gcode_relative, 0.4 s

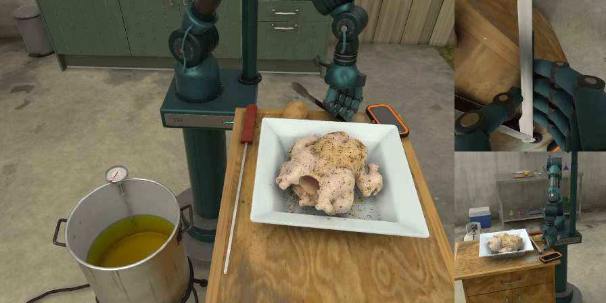R 229 447 885, 11 3 -99, -67 74 -5, 8, tips 0 -16 144, 35 11 147, 12 10 146, -12 10 146, -35 10 146. Camera 1135 250 1534, -73 -10 -67, -11 99 -3

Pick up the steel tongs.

G91 G1 X0.2 Y0.2 Z-0.8 A0.0 B0.0 C0.0 S11.2
M100 (thumb) 0.0 -13.1 5.0
M100 (index) 0.0 5.6 1.6
M100 (middle) 0.0 6.6 2.2
M100 (ring) 0.0 7.5 2.2
M100 (little) 0.0 6.5 2.0
